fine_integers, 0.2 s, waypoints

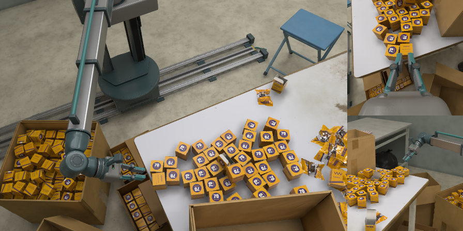R 999 -228 104, 27 77 -57, 94 -33 0, 14. Camera 1429 -258 1062, -52 21 -83, 43 90 -4
99937,-22762,10428,-19557,-13812,-10193,1398

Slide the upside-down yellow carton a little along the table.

101404,-19540,8828,-19561,-13813,-10188,1396
